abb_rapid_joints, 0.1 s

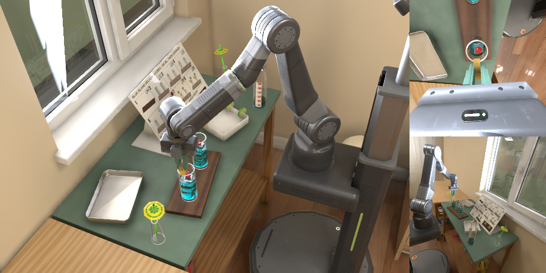R joints -48 32 88 0 61 -52, 424 308 198, 0 0 -100, -98 -17 0, 12. Torso joints 469. Base. Camera -104 1158 1220, 34 -66 -67, -91 -41 -6
MoveAbsJ [-48.0,31.5,87.8,0.1,60.8,-52.1], vmax, fine, tool0;
g_MoveTo 12.4;
Set_torso [469.4];
Set_base [0.0,0.0,0.0];

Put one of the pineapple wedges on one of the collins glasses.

g_MoveTo 7.8;
Set_base [0.0,0.1,0.0];
